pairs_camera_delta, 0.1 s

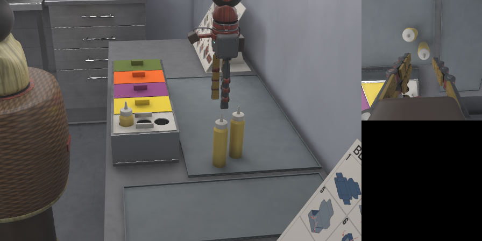R 110 -64 1260, 0 88 47, 12 47 -88, 48. Base. Camera 749, 1 -88 -47

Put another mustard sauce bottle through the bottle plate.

position x=+1 y=+6 z=+1 | base forward=+0 left=+0 turn_left=+0.0
